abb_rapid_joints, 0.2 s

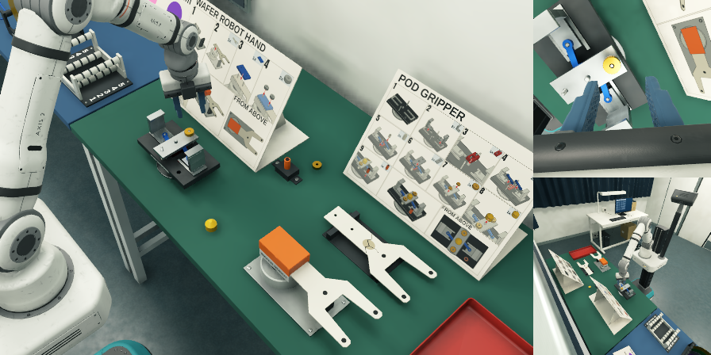R joints -19 34 103 0 40 135, 574 183 164, 4 2 -100, 90 -43 3, 46. Torso joints 605. Base. Camera 24 -737 1142, 42 49 -76, 75 -66 0
MoveAbsJ [-19.5,34.4,103.1,0.5,39.8,134.7], vmax, fine, tool0;
g_MoveTo 46.0;
Set_torso [605.2];
Set_base [0.0,0.0,0.0];

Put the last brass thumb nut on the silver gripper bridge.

MoveAbsJ [-15.8,32.9,100.2,0.1,42.8,132.3], vmax, fine, tool0;
